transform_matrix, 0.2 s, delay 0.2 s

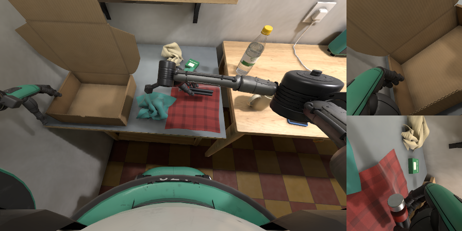R 494 -81 75, -10 -58 -81, 99 -1 -12, 24, tips 15 26 124, 21 65 125, 5 66 126, -12 58 122, -27 61 109. L 381 459 115, 0 0 -100, -100 0 0, 96, tips 15 12 123, 21 -106 124, 4 -106 125, -13 -107 122, -28 -104 102. Base. Head 0 55. Camera 129 0 541, 45 0 -89, 0 -100 0
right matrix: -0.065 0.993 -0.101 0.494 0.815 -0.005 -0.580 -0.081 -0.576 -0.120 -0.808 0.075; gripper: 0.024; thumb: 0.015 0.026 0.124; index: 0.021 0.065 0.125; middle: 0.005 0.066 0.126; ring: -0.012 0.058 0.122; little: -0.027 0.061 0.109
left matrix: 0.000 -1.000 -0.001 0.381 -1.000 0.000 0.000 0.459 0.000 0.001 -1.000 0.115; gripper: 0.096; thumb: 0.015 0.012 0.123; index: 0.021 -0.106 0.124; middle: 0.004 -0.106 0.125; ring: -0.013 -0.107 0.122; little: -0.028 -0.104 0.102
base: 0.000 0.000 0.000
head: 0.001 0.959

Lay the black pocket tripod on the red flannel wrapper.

right matrix: -0.023 0.987 -0.162 0.486 0.823 -0.073 -0.564 -0.085 -0.568 -0.146 -0.810 0.058; gripper: 0.009; thumb: 0.016 0.048 0.117; index: 0.020 0.054 0.122; middle: 0.005 0.056 0.122
left matrix: 0.000 -1.000 0.000 0.381 -1.000 0.000 0.000 0.459 0.000 0.000 -1.000 0.116
